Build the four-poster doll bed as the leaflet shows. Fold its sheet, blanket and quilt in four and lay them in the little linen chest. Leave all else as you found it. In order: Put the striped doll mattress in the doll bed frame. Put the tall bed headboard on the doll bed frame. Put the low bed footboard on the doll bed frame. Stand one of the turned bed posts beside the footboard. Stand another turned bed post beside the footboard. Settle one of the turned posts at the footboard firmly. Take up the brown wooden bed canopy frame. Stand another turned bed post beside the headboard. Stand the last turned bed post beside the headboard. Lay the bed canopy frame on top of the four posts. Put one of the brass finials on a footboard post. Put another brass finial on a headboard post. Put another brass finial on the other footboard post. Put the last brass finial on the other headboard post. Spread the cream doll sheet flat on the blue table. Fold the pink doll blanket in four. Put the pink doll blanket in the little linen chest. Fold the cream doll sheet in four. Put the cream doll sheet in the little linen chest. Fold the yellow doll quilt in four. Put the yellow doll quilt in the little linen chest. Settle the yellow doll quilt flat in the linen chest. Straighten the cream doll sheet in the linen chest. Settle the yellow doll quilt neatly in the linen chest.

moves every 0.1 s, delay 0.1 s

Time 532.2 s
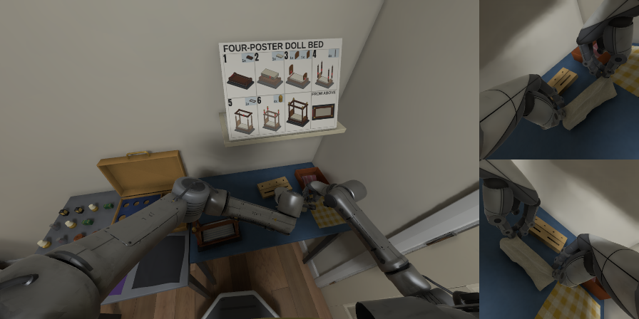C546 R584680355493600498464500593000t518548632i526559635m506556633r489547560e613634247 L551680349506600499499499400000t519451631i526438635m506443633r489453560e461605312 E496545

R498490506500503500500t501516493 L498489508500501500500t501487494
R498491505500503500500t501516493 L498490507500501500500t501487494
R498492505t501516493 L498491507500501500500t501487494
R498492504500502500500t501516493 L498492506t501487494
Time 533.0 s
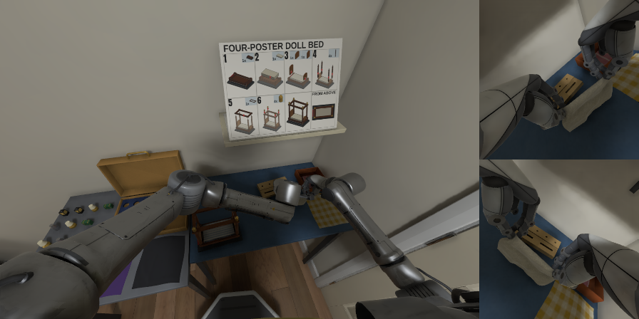C546 R583675359493600498469500595000t518548632i526559635m506556633r489547560e612634251 L550674354506600498496499400000t519451631i526438635m506443633r489453560e460602315 E496545

Rt501516493 Lt501487494
Rt501516493 Lt501487494
Rt501516493 Lt501487494
Rt501516493 Lt501487494
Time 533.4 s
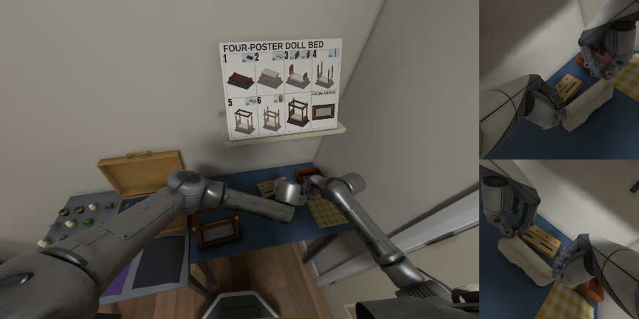C546 R583675359493600498469500595000t518548632i526559635m506556633r489547560e612634251 L550674354506600498496499400000t519451631i526438635m506443633r489453560e459602315 E496545

Rt501516493 Lt501487494
Rt501516493 Lt501487494
Rt501516493 Lt501487494
Rt501516493 Lt501487494
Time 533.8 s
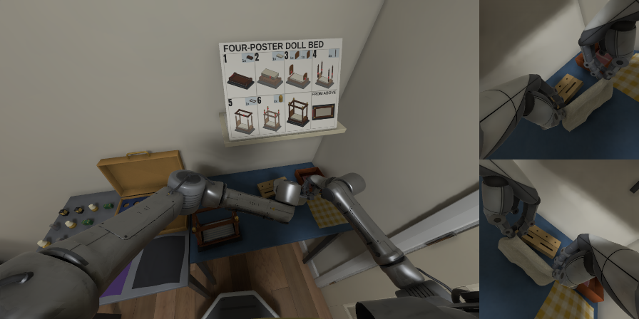C546 R583675359493600498469500595000t518548632i526559635m506556633r489547560e612634251 L550674354506600498496499400000t519451631i526438635m506443633r489453560e459602315 E496545

R500500498t501516493 L500501498501500500500t501487494e503498501
R500502498t501516493 L500503498t501487494
R500504498501501500500t501516493 L500505498501499500500t501487494
R500505497t501516493 L499505498t501487494
